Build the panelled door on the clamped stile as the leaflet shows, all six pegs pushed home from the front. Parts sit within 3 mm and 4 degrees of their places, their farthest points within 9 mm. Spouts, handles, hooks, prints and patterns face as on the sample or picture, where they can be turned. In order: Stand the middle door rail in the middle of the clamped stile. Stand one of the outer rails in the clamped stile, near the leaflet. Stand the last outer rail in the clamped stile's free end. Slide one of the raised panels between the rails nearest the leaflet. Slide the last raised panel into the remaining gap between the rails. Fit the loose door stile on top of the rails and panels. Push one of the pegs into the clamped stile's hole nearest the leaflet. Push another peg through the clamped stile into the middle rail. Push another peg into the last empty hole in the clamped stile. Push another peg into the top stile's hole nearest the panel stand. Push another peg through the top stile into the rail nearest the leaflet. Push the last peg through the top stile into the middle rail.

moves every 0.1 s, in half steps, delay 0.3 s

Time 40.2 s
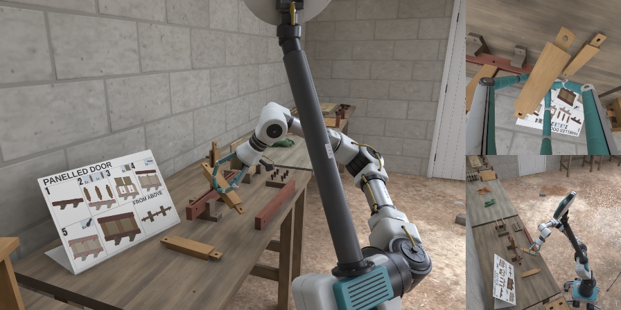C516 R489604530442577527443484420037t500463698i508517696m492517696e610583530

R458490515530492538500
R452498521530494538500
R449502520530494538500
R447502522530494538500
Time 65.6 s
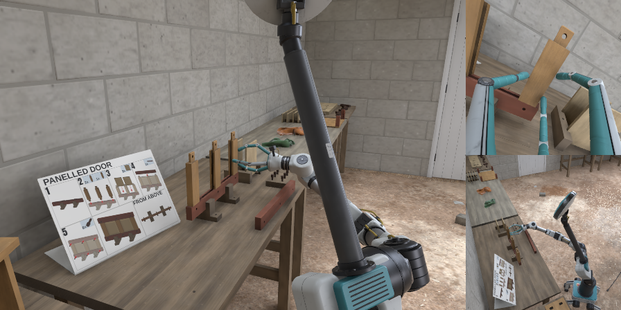C516 R508609628408502539539503592059t500462700i530517700m470517699e623647534

Rt500509498i487493497m513492497
Rt500501500i501500500m499500500
Rt500498501
Rm493504502
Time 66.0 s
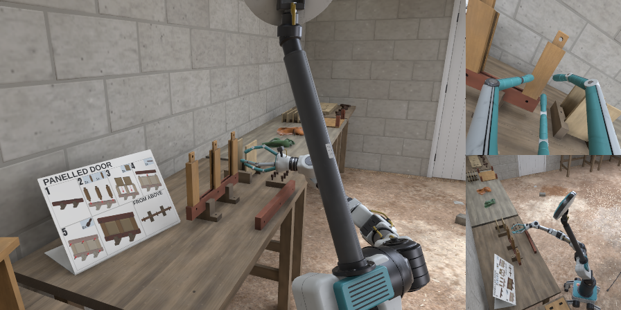C516 R514609625408502539539503592047t500469699i525515699m474515699e629648533

hold
hold
hold
hold
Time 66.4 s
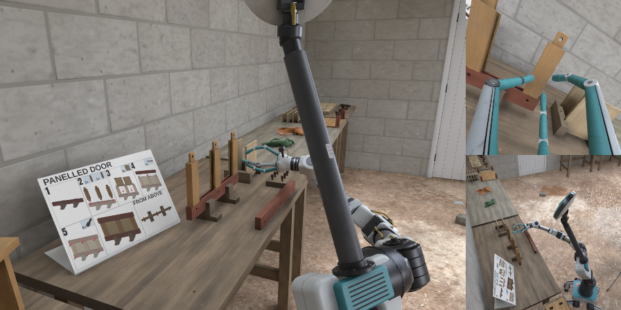C516 R514609625408502539539503592047t500470700i526515699m474515700e629648532

R497498497
hold
hold
R500498497
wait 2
R500494497
R500486494501500502500e490498498
R500474494e486490496
R501462492e482478492
R502454493e480468489
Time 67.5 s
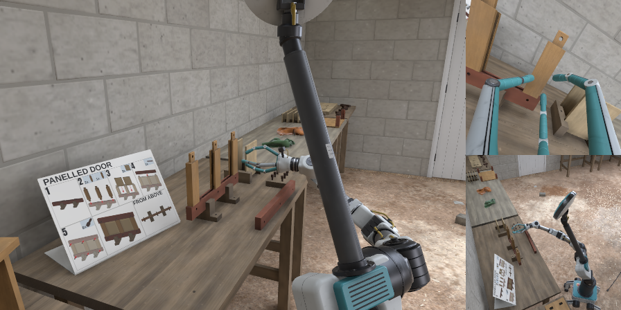C516 R514609625408502539539503592047t500470700i526515699m474515700e629648532

R500448494e477456486
R500440494e476446484
R500432494501500502500e476436484
R500424494e473430484
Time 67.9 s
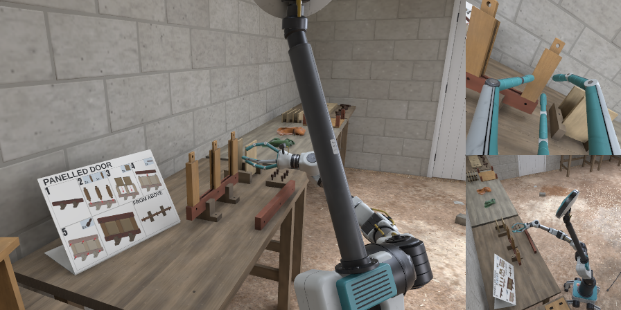C516 R515604624408501538538503592047t500470700i526515699m474515700e628644531

R499428496e473430484
R499434496e473432484
R499442496e474434482
R500442497e476432481
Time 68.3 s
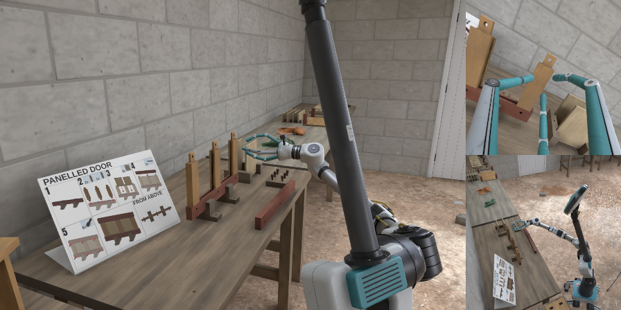C516 R515594624408500538538503592047t500470700i526515699m474515700e625634529

R499442496e474430482
R499444496e473430481
R499440496e473426481
R499440496e473426481
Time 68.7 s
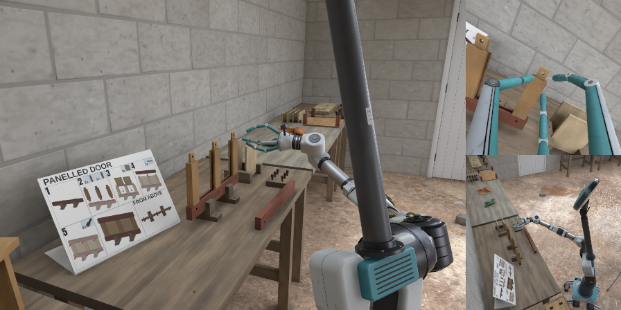C516 R515583624408499538538503592047t500470700i526515699m474515700e622623526

R500442497e473426481
R497444497e472426482
R499446498e473426484
R499444496e473426484
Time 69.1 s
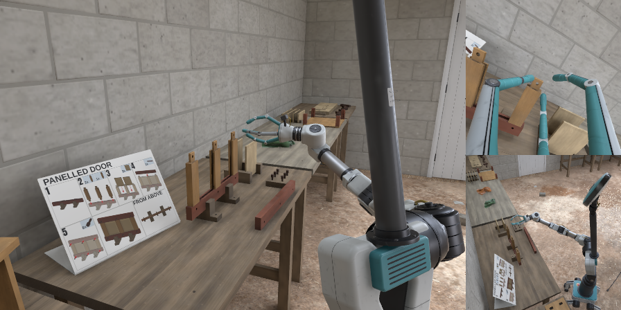C516 R515573624408499538538503592047t500470700i526515699m474515700e618608522

R499448496e474426482
R499448496e474422482
R499444496e472418482
R500440497e470414484
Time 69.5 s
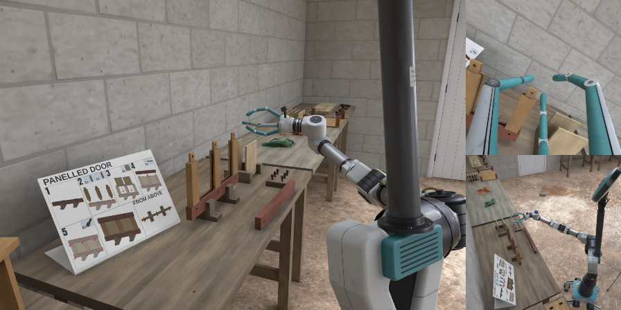C516 R515565624408500538538503592047t500470700i526515699m474515700e615597519

R499442496e470414484
R497444497e470412484
R499444496e470410484
R499442496499500498500e467408483
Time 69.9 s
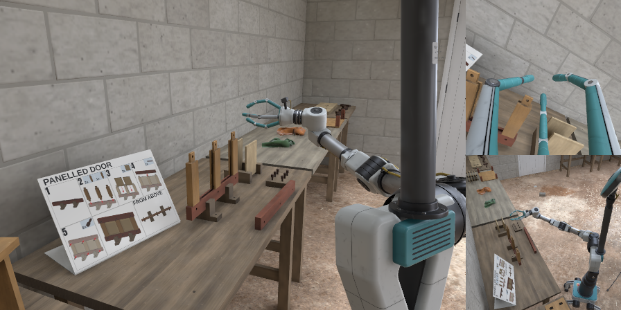C516 R515557624408499538538503592047t500470700i526515699m474515700e613587517

R499444496e469412485
R499446493e473418487
R501442492e478420487
R504436489502502499500e484424487
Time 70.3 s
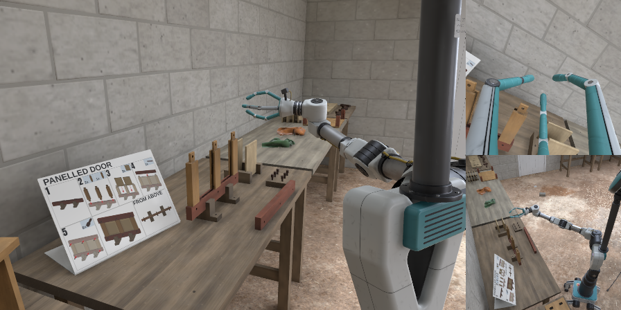C516 R515547624408500538538503592047t500470700i526515699m474515700e608571514

R505422485503502500500e487422488
R506412482504500502500e490420488
R506414482504500502500e494422490
R507416483e495422491
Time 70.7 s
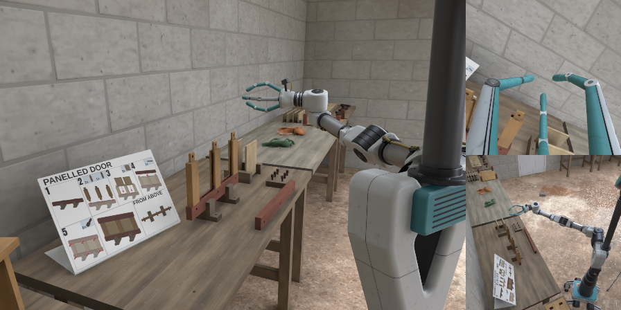C516 R515538624408500538538503592047t500470700i526515699m474515700e606559512

R505420485e495426491
R505424485503500500500e493430492
R503432485e493436492
R502436487e493440492
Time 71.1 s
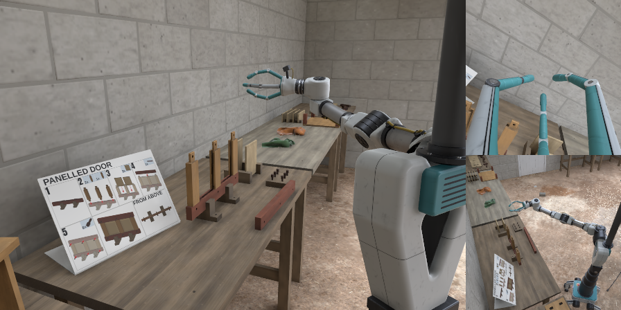C516 R516524623408499538538501592047t500470700i526515699m474515700e606548510

R502452487501500502500e493454495
R504460489e495458494
R502466490e495460494
R501472492
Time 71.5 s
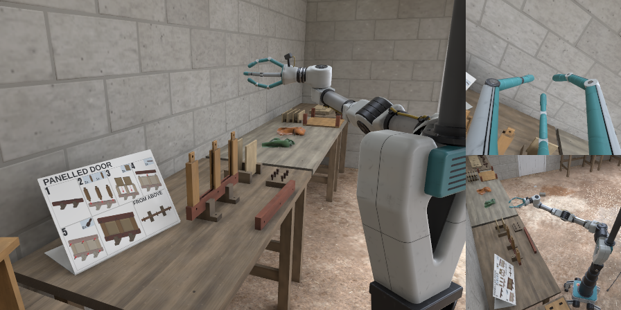C516 R516514621408498538538500592047t500470700i526515699m474515700e607539510

R501484492e493478495
Re495486497
hold
hold
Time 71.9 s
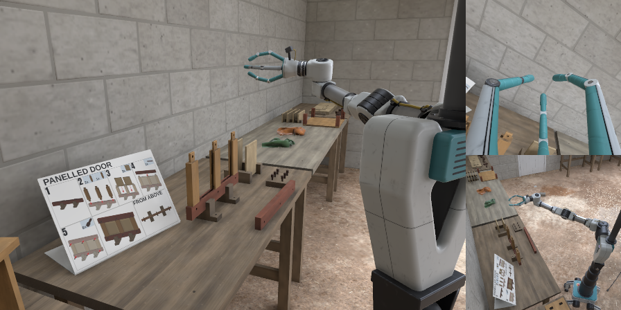C516 R517509621408497538538500592047t500470700i526515699m474515700e607535509

hold
hold
R501494492
R502484493501502502500
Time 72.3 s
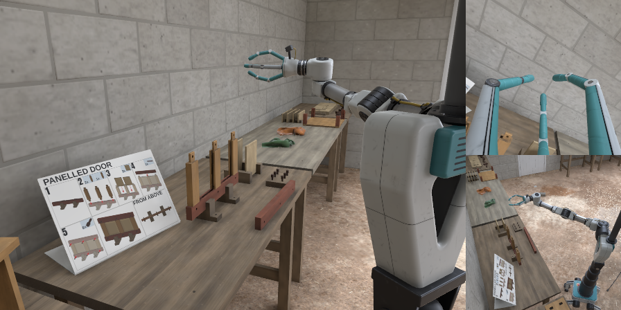C516 R517509621408497538538500592047t500470700i526515699m474515700e607534509

R506460495502504506500
R511422501502510514500
R520380504501514523500
R528342502501516531500e511462501
R534314497499518538500e523456502
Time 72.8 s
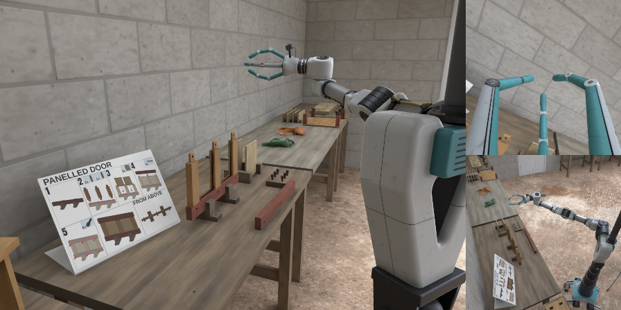C516 R517505622408496539539501592047t500470700i526515699m474515700e607534509

R539302493494518545500e527452501
R542304488485518550500e533452501
R541320486478516554500e534454500
R539346487469514553500e536454498
